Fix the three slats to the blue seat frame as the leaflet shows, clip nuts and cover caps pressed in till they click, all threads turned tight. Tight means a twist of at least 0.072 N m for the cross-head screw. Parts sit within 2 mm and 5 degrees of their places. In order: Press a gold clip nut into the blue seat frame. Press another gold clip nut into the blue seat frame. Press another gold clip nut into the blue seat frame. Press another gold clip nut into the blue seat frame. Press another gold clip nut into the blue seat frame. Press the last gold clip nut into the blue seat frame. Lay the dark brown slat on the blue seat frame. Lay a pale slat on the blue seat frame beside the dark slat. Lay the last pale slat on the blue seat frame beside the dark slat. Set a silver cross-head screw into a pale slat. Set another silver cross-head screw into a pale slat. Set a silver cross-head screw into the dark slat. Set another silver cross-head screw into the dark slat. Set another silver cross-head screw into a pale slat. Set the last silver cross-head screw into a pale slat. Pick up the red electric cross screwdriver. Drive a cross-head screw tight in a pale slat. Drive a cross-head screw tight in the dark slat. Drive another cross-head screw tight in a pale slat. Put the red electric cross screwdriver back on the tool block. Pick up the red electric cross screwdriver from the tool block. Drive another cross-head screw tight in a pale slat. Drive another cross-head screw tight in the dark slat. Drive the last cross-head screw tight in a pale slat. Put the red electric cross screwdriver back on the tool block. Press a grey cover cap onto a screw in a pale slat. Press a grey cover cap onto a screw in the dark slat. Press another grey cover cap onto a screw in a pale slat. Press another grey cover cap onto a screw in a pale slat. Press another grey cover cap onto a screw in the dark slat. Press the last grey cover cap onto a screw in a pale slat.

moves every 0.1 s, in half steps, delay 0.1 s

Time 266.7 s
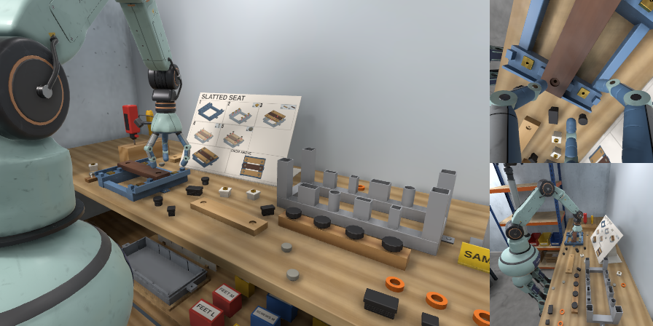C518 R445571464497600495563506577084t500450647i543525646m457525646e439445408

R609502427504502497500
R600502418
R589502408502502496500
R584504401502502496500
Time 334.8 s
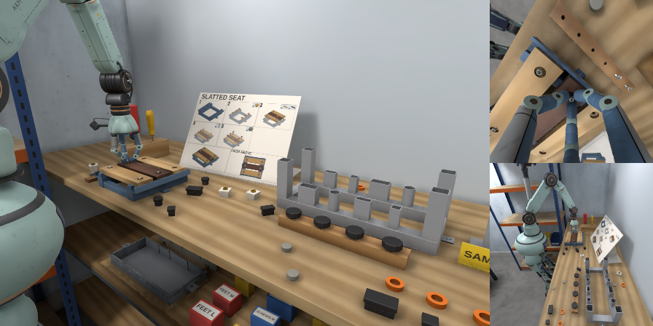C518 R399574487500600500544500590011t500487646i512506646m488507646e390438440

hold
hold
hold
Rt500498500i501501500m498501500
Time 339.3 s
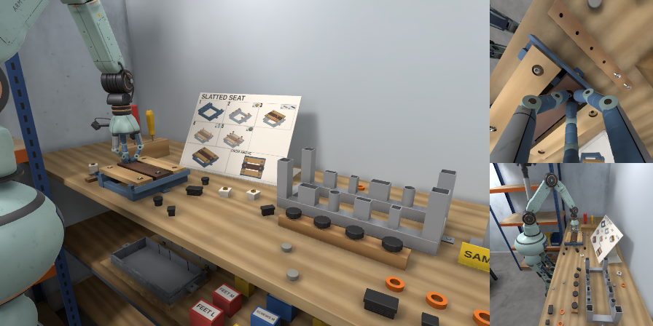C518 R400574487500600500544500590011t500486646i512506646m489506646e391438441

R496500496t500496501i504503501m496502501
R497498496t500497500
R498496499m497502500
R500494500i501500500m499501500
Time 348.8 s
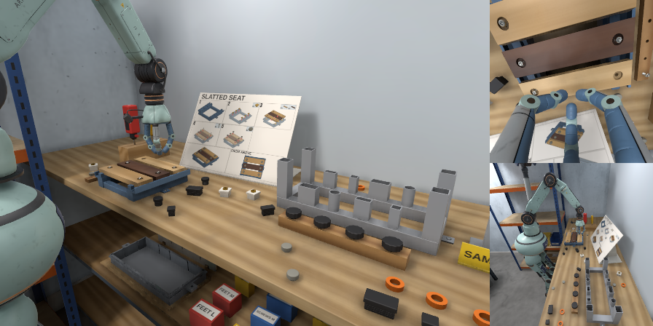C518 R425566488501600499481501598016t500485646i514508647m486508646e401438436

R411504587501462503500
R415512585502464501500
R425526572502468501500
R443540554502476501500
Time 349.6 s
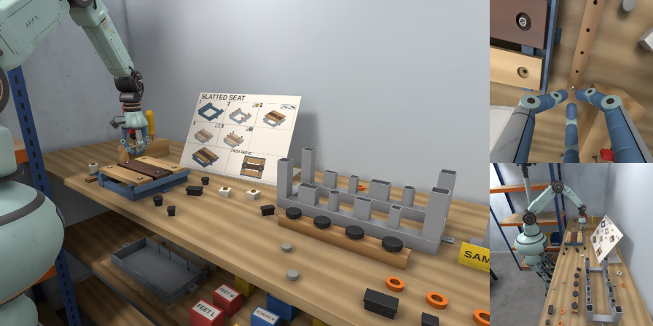C518 R397577516500600499443501582016t500485646i514508647m486508646e389453454

R500500500
hold
R500502500
R500516500
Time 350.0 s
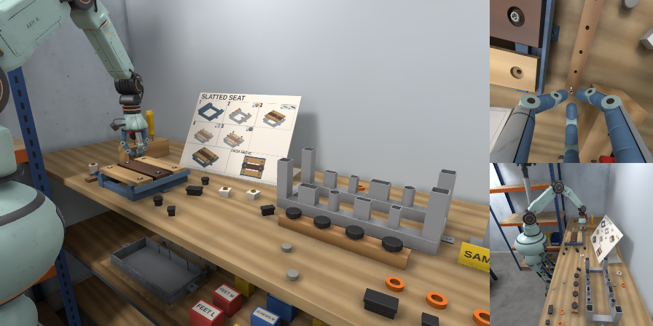C518 R397577516500600500443500582016t500485646i514508647m486508646e389454455

R500528500
R500530500
R501526498
hold
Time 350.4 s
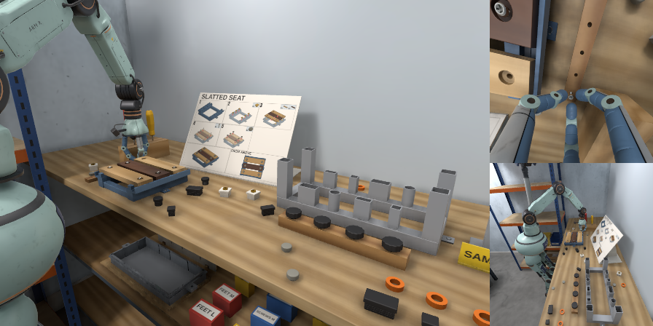C518 R397583516500600500443500582016t500485646i514508647m486508646e389456457

R500504500
hold
Rt500504500i496497500m504498500
hold
Rt500504500i495497500m504498500
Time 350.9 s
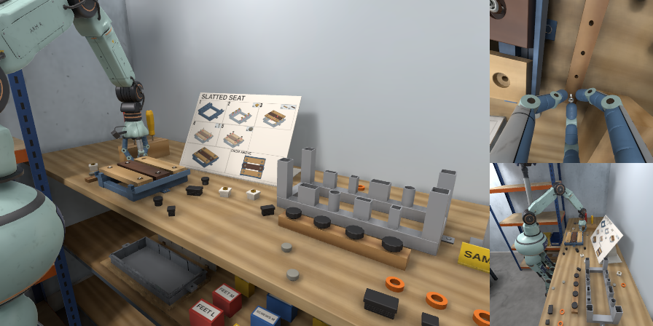C518 R397584516500600500443500582013t500486646i513507647m488507647e389458457

Rt500504500i495497500m504497500
Rt500504500i495497500m504497500
Rt500501499i497499498m502499498
Rt500504497i493496495m506496495
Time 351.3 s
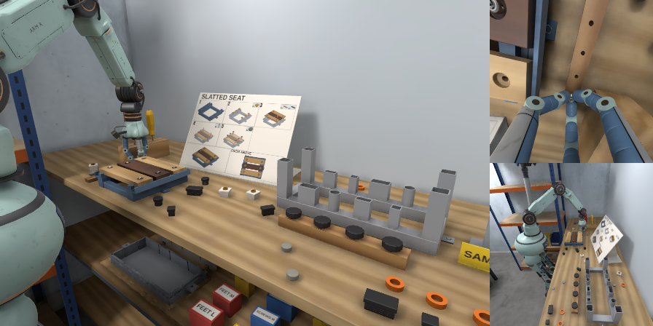C518 R397584516500600500443500582006t500489647i509505648m490506648e389457457

Rt500507495i490494492m510494493
Rt500508496i489494494m511494494
Ri490495494
R500498500i491495495
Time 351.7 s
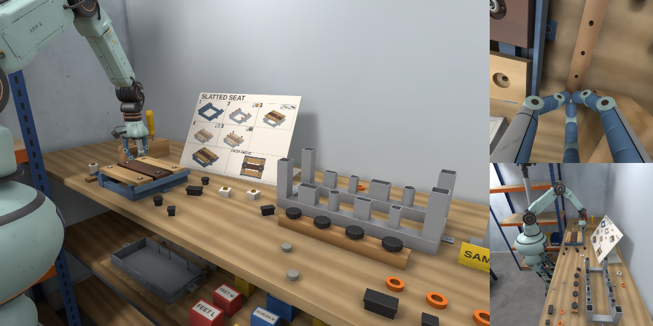C518 R397584516500600500443500582004t500490646i508504646m491505646e389458457

R500496500
R500490500
R500480500
R501462498
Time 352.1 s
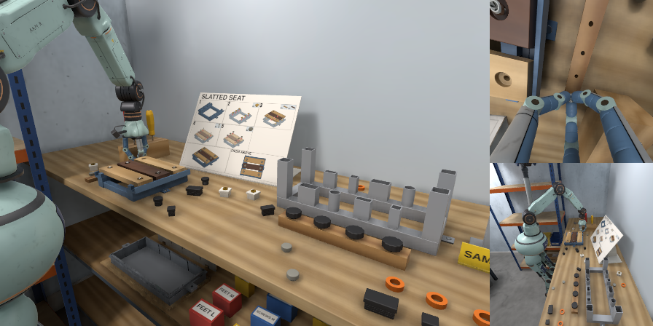C518 R397583516500600500443500582004t500490646i508504646m491505646e389456457

R503442495
R510440485
R519450471
R531468453
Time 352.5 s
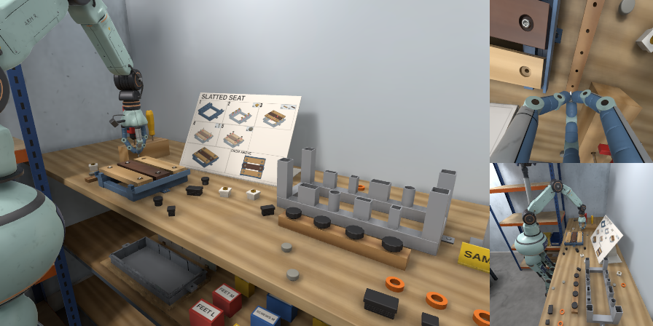C518 R398571514500600500443500582004t500490646i508504646m491505646e389448450

R542484434
R544496435
R535502448
R520504470
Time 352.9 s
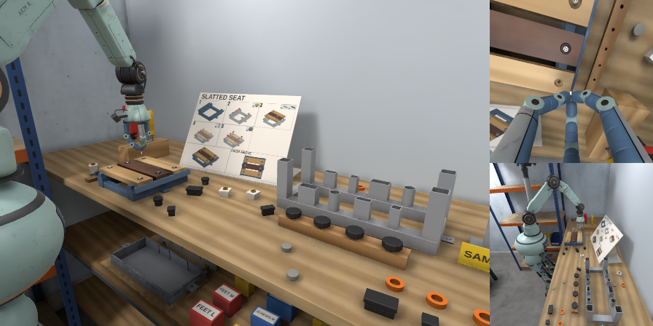C518 R407568501500600501443499582004t500490646i508504646m491505646e393441443

R508504488i491496495m510493494
R502502496
hold
hold
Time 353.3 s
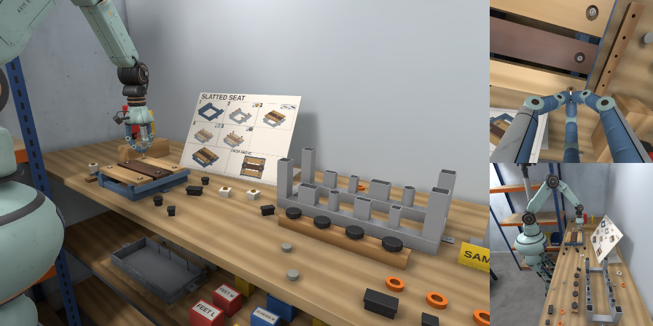C518 R408569498500600500443500582004t500490646i508504646m491505646e394441442

hold
R499504497
R497506496
R497508496
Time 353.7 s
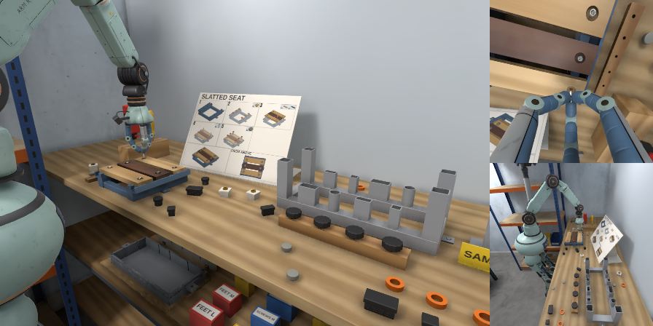C518 R408569498500600500443500582004t500490646i508504646m491505646e394441443

R498508499
R499508502
R503508504
R503508504
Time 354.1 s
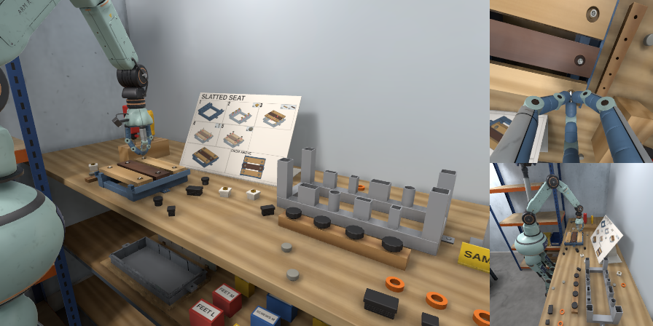C518 R408571498500600500443500582004t500490646i508504646m491505646e394442443

R503508504
R501508503
R500510500
R498510499
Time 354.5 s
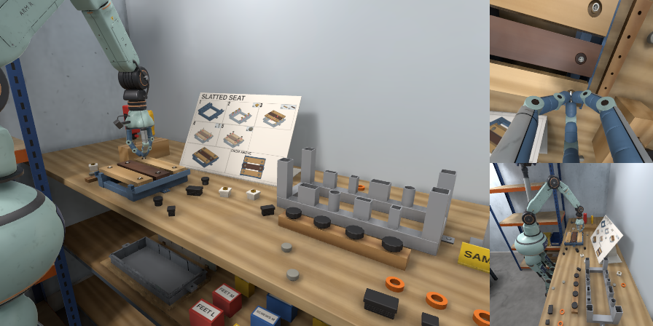C518 R408573499500600500443500582004t500490646i508504646m491505646e395443445

R498508499t500504498i496498498m506497497
Rt500499500i499500500m501500500
Rt500498500i502501500m498501500
Rt500497500i502501500m497501500
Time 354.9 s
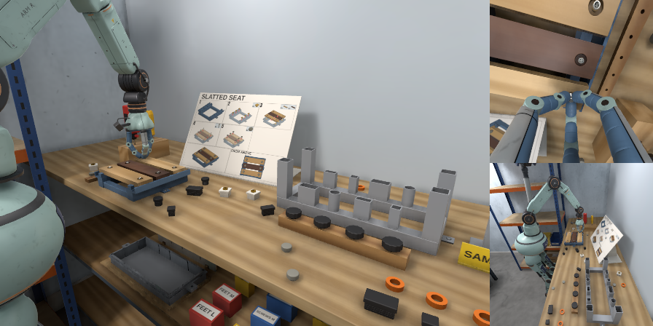C518 R408574498500600500443500582005t500489646i509505646m490505646e395444445

hold
hold
Rt500498500i503502500m498501500
R500498500m499502500
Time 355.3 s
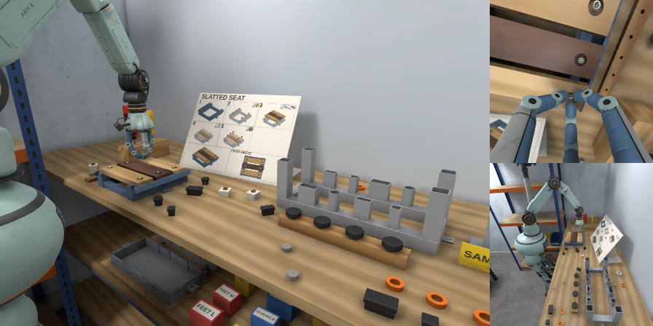C518 R408574498500600500443500582011t500486646i511506646m488506646e395444445

R500496500i503502500
R500494500
hold
R500498500m499500500
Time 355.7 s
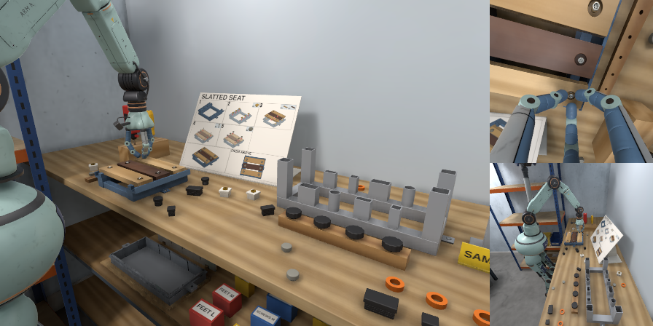C518 R408573498500600500443500582015t500485646i514508646m486508646e394443445

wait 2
R500496500
R501492498
R500492496
R498494495
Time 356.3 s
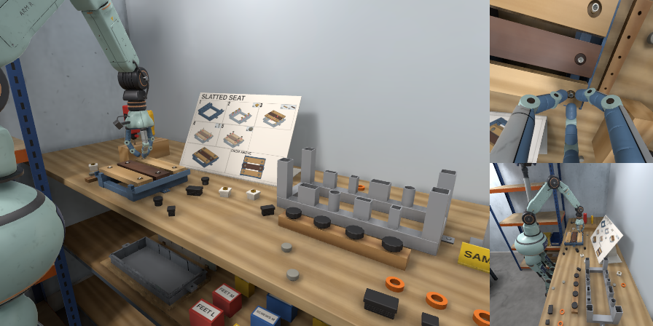C518 R408572498500600500443500582016t500485646i514508646m486508646e394443444

hold
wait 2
Rt500503499i496498498m504498498
Rt500502500i498499500m502499500
Rt500502500i497498499m503498499
